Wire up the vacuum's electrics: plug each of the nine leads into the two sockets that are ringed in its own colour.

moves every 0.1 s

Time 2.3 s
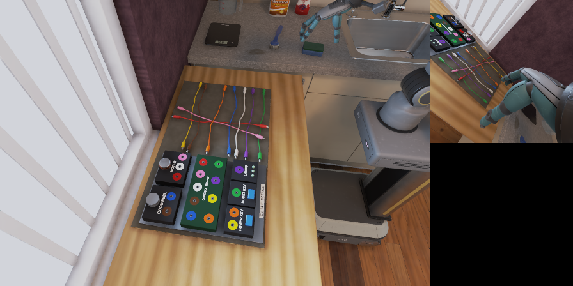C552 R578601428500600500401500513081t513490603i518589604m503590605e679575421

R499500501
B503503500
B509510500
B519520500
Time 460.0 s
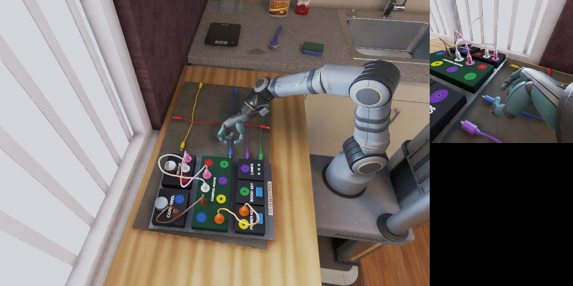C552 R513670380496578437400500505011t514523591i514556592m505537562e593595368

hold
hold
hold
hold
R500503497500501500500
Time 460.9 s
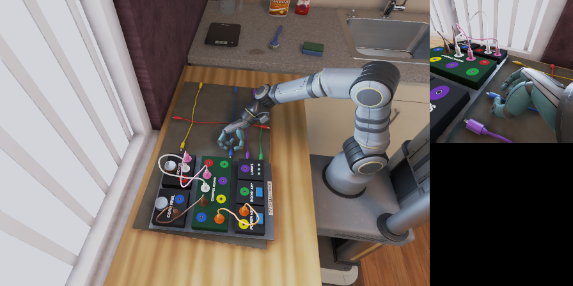C552 R513675377494578437400500509011t514523591i514556592m505537562e593595368

R500511495
R500509499
R500507500
hold
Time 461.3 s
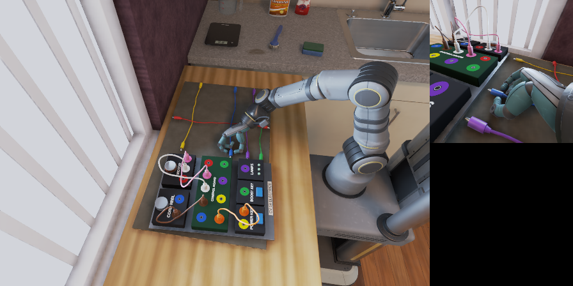C552 R513678376494578437400500510011t514523591i514556592m505537562e592596367

hold
hold
hold
Rt500502500i500497500
Rt500504500i501495500
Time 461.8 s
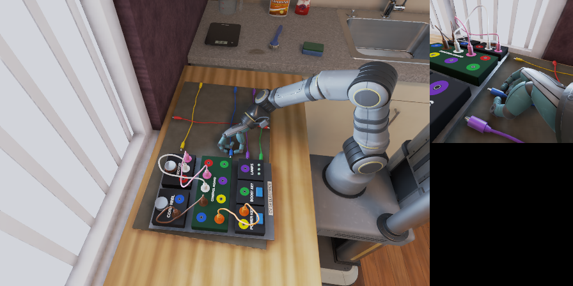C552 R513678376494578437400500510010t515523590i514556591m505537562e591596368

hold
Rt500504500i501495500
Ri500495500
Ri500495500
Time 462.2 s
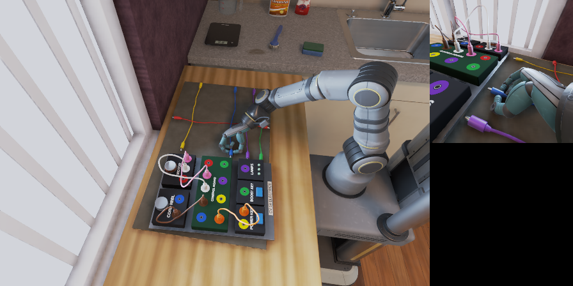C552 R513678376494578437400500510005t515526591i515550592m505537562e591596368

Rt500502500i500499500
Rt500501499i501497499
Rt500507496i501492495m500500498
Rt501512494i503487493m500500497
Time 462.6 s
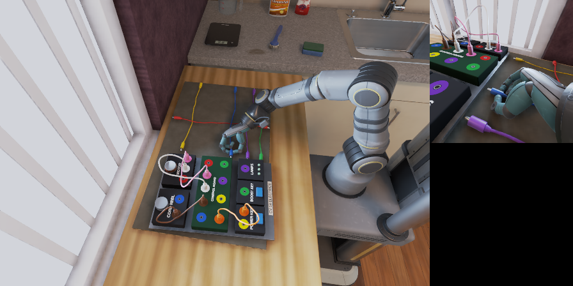C552 R513678376494578437400500510002t515527590i515548591m505537562e591596368

Rt501509496i502490495
R500497500t500505498i501494498m500500497
R499493500m500500497
R500487500
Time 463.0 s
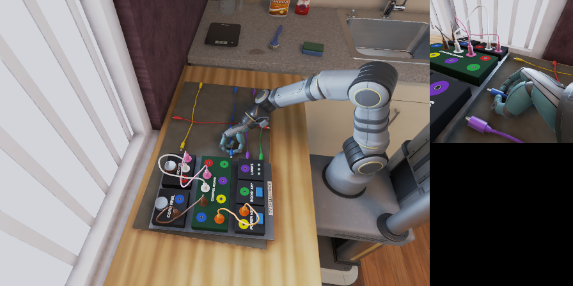C552 R513677376494578437400500510002t515527590i515547592m506537558e592596367

R500484500m500500497
R500484500
R499487501
R499492501m500500498
